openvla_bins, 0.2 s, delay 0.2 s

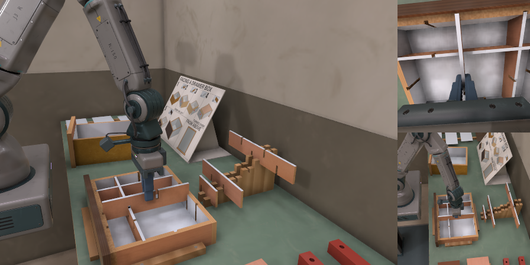R -125 152 713, -2 95 32, -44 -30 85, 5. Base. Camera 1297, 1 -95 -32

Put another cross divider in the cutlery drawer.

128 135 130 128 128 128 0 128 128 128
